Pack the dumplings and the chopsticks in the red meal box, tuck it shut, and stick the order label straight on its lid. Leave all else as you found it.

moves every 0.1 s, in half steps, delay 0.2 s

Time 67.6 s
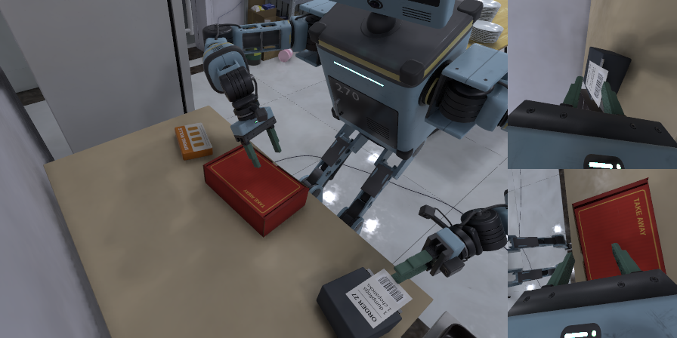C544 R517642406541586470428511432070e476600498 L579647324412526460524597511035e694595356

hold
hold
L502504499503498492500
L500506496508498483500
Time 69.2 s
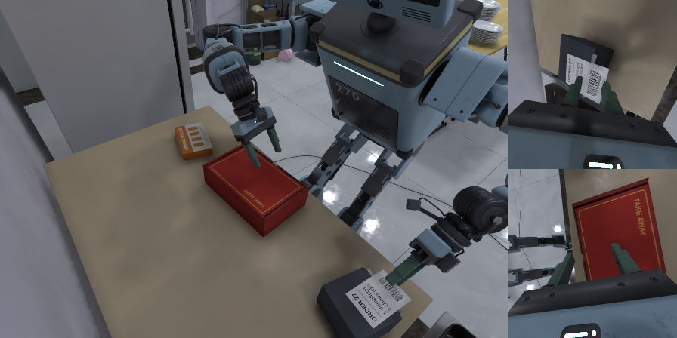C544 R517642406541586470428511432070e476600498 L577650322445578472570562535036e683593347

L497506499516500468500e448592478
L498506501513500472500
L498504501511500477500
L500502500506500484500
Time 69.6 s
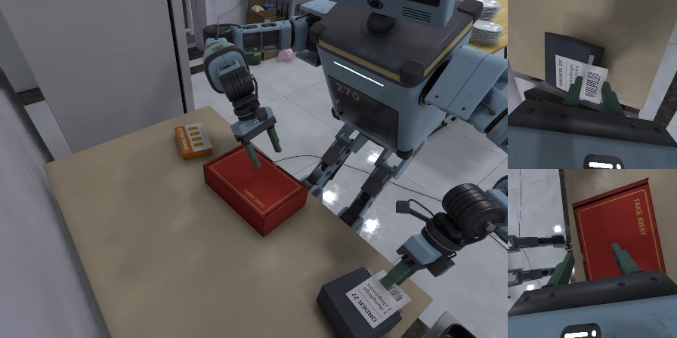C544 R517642406541586470428511432070e476600498 L577651322464591482582540540036e672611343

L503502501503500492500
L504502503
L503500501
hold
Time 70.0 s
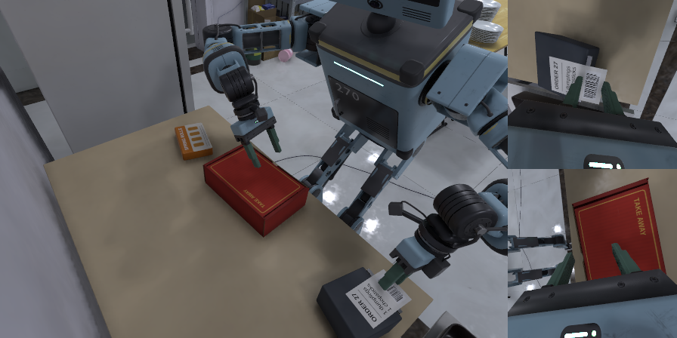C544 R517642406541586470428511432070e476600498 L577651322471594485585533542036e668615341

hold
L504500503
L509500505
L511500504
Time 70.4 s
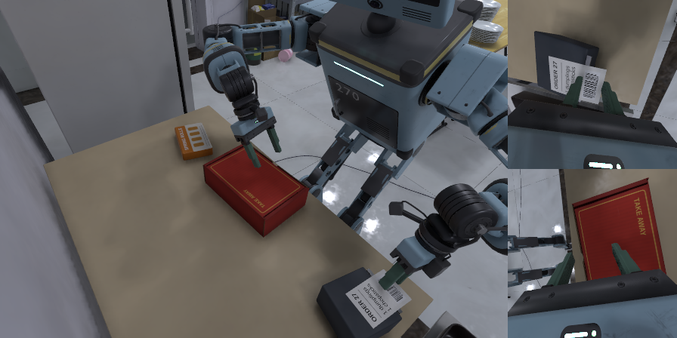C544 R517642406541586470428511432070e476600498 L578651322471594485585533542036e668614342

L511500504
hold
hold
hold
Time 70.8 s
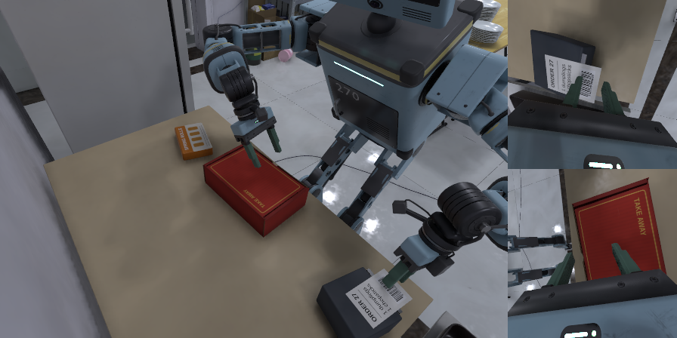C544 R517642406541586470428511432070e476600498 L580651323470594485585533542036e671612342

L502500499495498509514
L504498498491498518500
L508496498487498524500
L506494499485496529500
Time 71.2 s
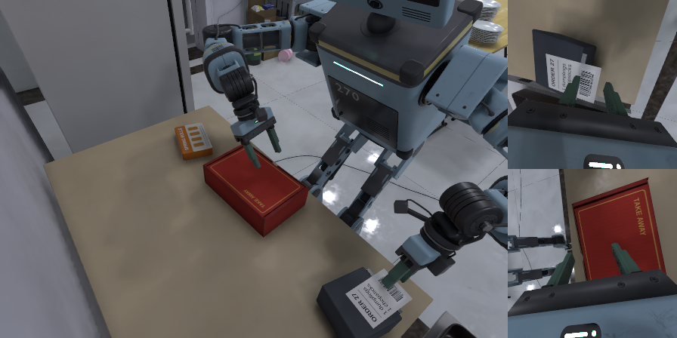C544 R517642406541586470428511432070e476600498 L580651323465592482582540541050e675608343

L506492499482496533500
L506492499482498533500
L510494502482498533500
L511494504484498532500e528460527
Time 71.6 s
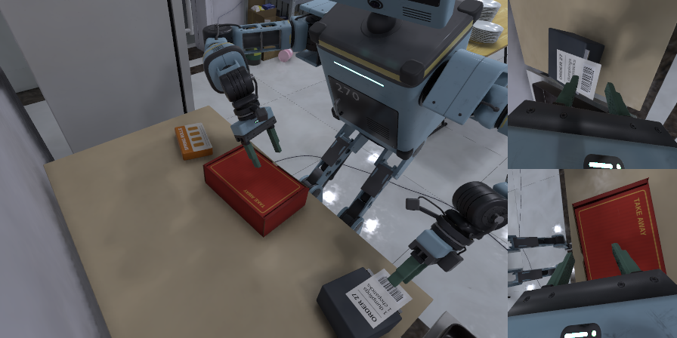C544 R517642406541586470428511432070e476600498 L581650323446578469570562536050e684586349

L509496505485500529500e524492522
L508498503486500527500e522508518
L509500505488498526500
L508496503486498527500
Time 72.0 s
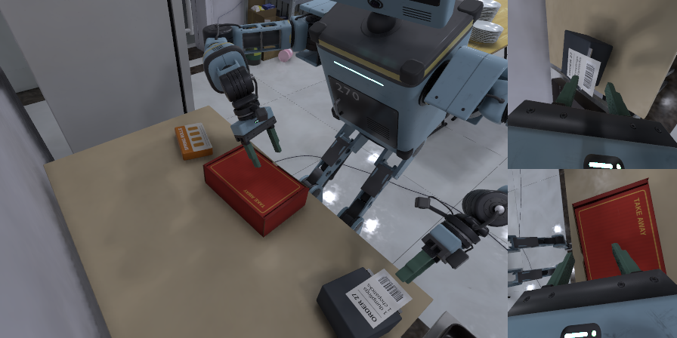C544 R517642406541586470428511432070e476600498 L583649324431561461554580528050e689582354

L506498504485498525500
L504498503485498525500
L504498503486498527500
L505500502487498524500
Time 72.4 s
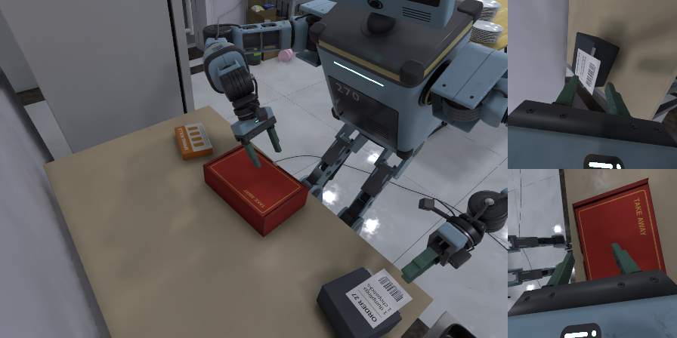C544 R517642406541586470428511432070e476600498 L585648324422541454536591520050e694587357

L504500503489500519500
L496500500494500511500
L489502494
L482506491
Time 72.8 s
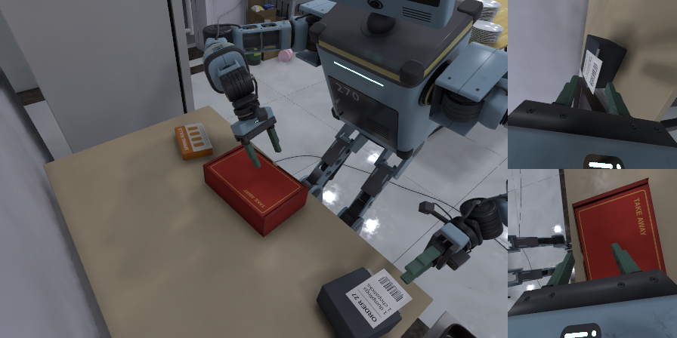C544 R517642406541586470428511432070e476600498 L585648324417526451523597513050e694591357

L478508486
L476508487
L479506488
L485504492
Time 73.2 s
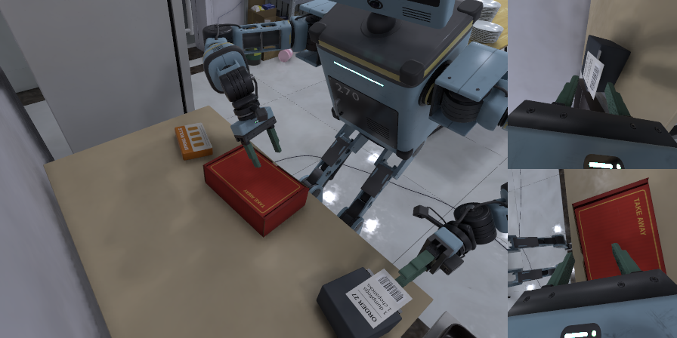C544 R517642406541586470428511432070e476600498 L581649322417526451522597513050e691594353

hold
hold
hold
hold
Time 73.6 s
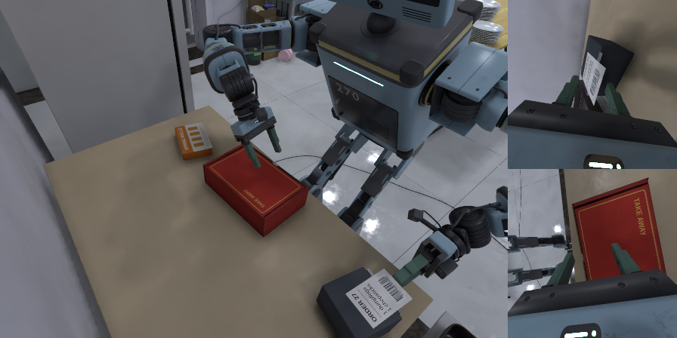C544 R517642406541586470428511432070e476600498 L579650321417526451522597513050e689595352

L500500500498500501460
L500500500498500501460
L500500500500500500460
L502500499500500500469
hold
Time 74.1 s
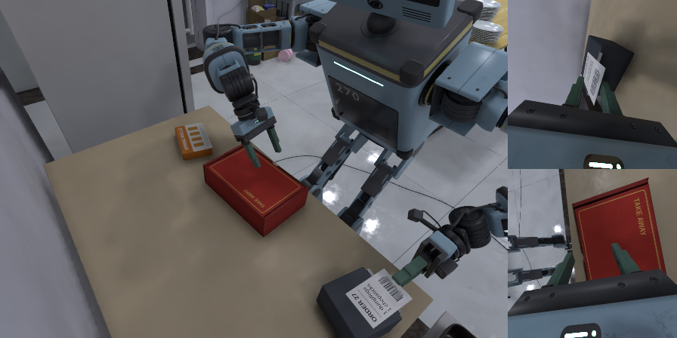C544 R517642406541586470428511432070e476600498 L579650321417526451522597513017e689595352

hold
hold
hold
hold
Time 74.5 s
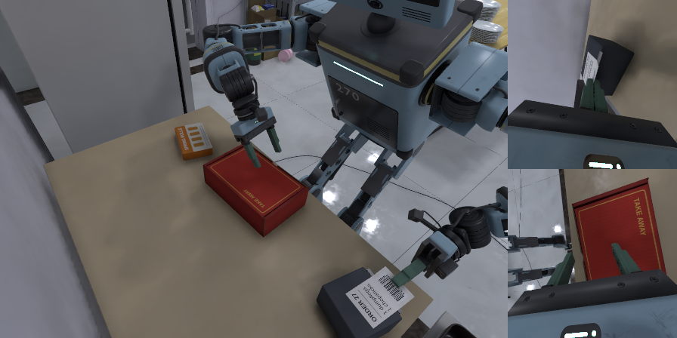C544 R517642406541586470428511432070e476600498 L579650321417525451522597513000e689595352

L500496500
L500490500
L497478499
L496468497
L496454497
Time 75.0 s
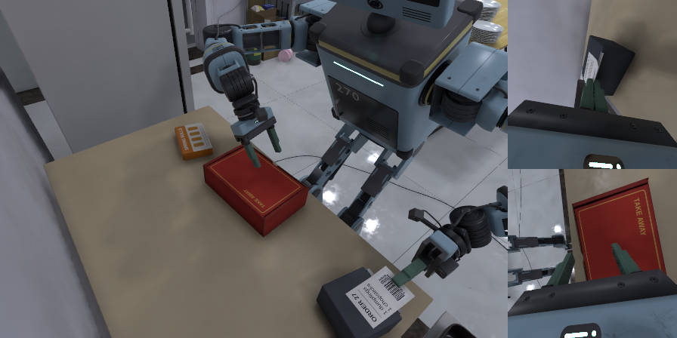C544 R517642406541586470428511432070e476600498 L579648321417526451522597513000e690594353

L492444497
L481440502501502497500
L468442508500502496500
L449454519497504493500
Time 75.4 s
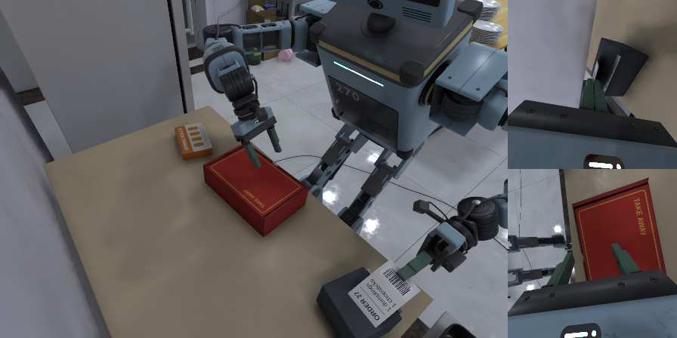C544 R517642406541586470428511432070e476600498 L577638320417526451523597513000e692591355

L431468532498506490500
R505496491503496496500 L412484544498506486500
R511488481506492495500 L399494552496508482500e400562439
R515478466510488493500 L396498560497506479500
